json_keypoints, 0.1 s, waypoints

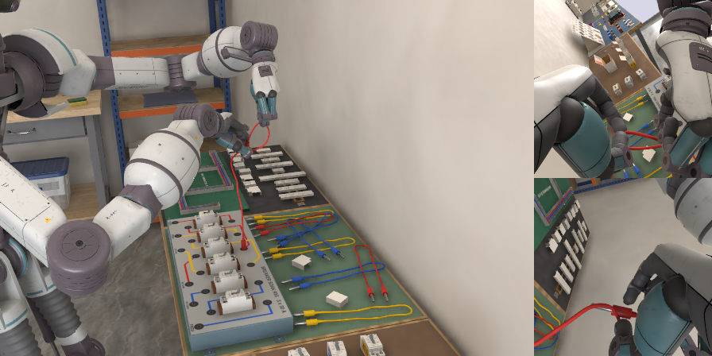R 578 276 315, 60 44 -66, -37 89 26, 12, tips 24 35 133, 26 81 135, 8 55 93. L 621 276 378, 1 -3 -100, -47 88 -4, 0, tips 25 -49 133, 28 -65 135, 8 -56 79. Base. Camera 1005 -1167 843, -24 89 -38, 97 24 -4
{"right": {"points": [505.8, 222.6, 394.9, 584.0, 261.5, 311.0, 572.1, 290.0, 319.2], "thumb": [23.9, 35.5, 133.3], "index": [26.1, 81.2, 135.2], "middle": [8.4, 54.7, 92.8]}, "left": {"points": [619.7, 280.3, 498.1, 616.4, 285.0, 377.8, 625.8, 267.4, 378.5], "thumb": [24.6, -49.4, 133.5], "index": [27.8, -64.9, 135.3], "middle": [8.5, -56.1, 78.8]}, "base": [0.0, 0.0, 0.000]}

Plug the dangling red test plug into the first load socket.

{"right": {"points": [504.4, 222.0, 395.2, 582.7, 260.6, 311.3, 570.6, 289.7, 319.7], "thumb": [23.2, 34.7, 132.5], "index": [26.2, 81.3, 135.1], "middle": [8.4, 54.9, 92.1]}, "left": {"points": [618.6, 279.2, 498.1, 616.1, 284.6, 377.9, 625.5, 267.0, 378.5], "thumb": [27.7, -72.1, 118.9], "index": [32.8, -43.9, 119.9], "middle": [8.5, -56.2, 78.9]}, "base": [-0.1, 0.2, 0.000]}
